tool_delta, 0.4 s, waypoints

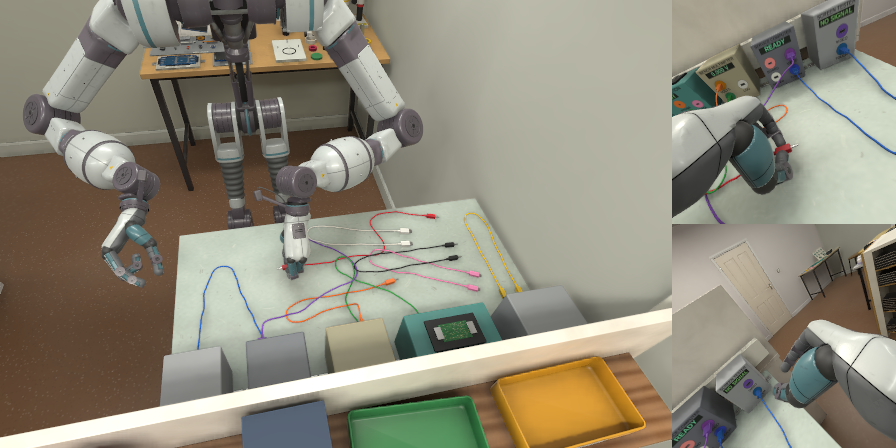R -407 782 497, 66 43 -62, -68 -1 -73, 12, tips 22 35 153, 23 80 155, 8 55 93. L -95 918 613, -17 99 -4, -32 -1 95, 0, tips 24 -43 133, 27 -71 135, 9 -56 79. Base. Camera 943, 3 76 65, 100 -4 0

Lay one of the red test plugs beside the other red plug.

R499499500500500501501t500499501i500501500m500500500 L471520444494500531500t501495498i501505498m500500501 B500500500
